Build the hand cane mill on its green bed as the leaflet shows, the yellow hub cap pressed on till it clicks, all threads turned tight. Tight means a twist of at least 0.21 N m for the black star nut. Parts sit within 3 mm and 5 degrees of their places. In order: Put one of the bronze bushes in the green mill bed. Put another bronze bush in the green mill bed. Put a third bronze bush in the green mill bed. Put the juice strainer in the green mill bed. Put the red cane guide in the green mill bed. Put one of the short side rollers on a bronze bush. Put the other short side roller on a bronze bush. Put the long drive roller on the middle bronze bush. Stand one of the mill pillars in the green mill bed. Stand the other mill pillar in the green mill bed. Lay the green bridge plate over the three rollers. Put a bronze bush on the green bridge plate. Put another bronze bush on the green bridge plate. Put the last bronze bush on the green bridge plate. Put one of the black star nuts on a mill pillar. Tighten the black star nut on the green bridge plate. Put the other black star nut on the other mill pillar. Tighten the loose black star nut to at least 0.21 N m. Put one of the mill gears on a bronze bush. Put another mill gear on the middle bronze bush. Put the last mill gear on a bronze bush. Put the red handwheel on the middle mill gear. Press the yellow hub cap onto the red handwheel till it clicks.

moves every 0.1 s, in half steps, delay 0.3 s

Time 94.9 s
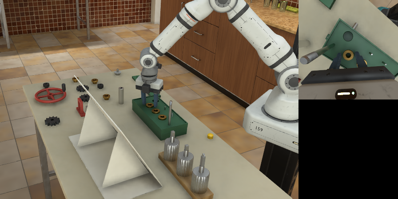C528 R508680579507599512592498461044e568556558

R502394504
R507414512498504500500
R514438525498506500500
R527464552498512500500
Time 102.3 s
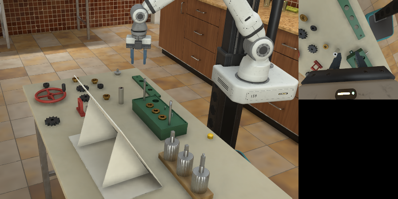C528 R493647617502600507600498497044e573544622

hold
hold
hold
R494506514500504500484 B500500500
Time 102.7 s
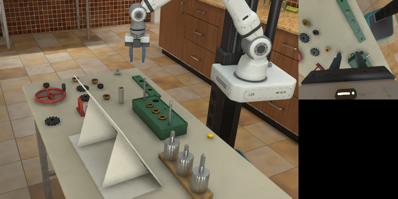C528 R491647621502600507600498496044e572544626

R487514530500508500500
R479526554497516500500
R471532572497522500500
R467538583499524501500
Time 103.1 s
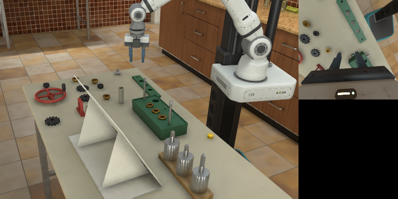C528 R490648623502600507600498494044e571544626

R464540586499524501500
R465540587499524501500
R464540589499526501500
R464540589499526501500
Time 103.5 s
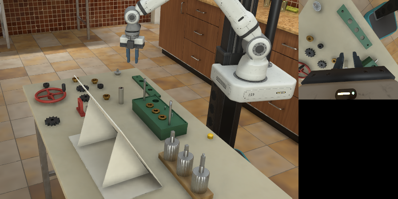C528 R483656641503600505597498476028e563551635

R464540589499526501500
R464540589500526503500
R464540586498524504500
R464540586498524504500
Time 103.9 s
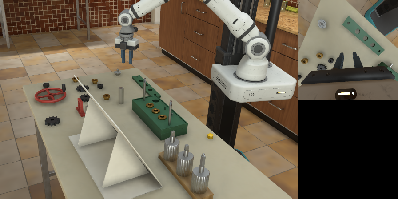C528 R477663657504600503592498461028e556558642

R464540586499526501500
R464540586499524501500
R467538580500522503500
R477528561500518503500
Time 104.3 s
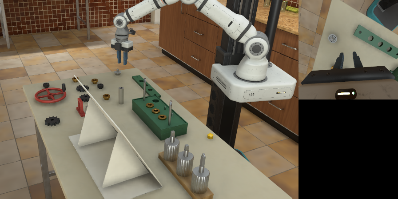C528 R469672676502600501583499444028e549570653

R484518539500512503500
R492508518
hold
hold
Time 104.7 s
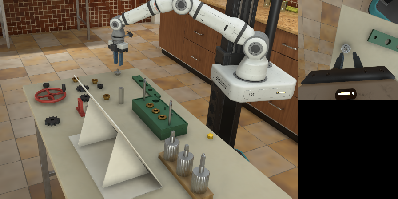C528 R463679691501600499574499432028e544584662

hold
hold
R499512499
R499526499
R499540499
